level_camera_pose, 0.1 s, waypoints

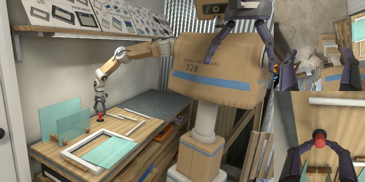R -247 539 1222, 0 100 0, 85 0 -52, 25, tips 0 -19 145, 0 22 146. L 247 43 442, 0 100 0, -70 0 72, 126, tips 0 75 146, 0 -74 147. Base. Camera 607, 1 28 96, 100 -4 0
R438635555500600500585500448025t500500500i500500500 L562511360500600500430500572126t500500500i500500500 B500500500

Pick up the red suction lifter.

R438635556500600500585500448009t500529486i500457476 L562511361500600500430500572126
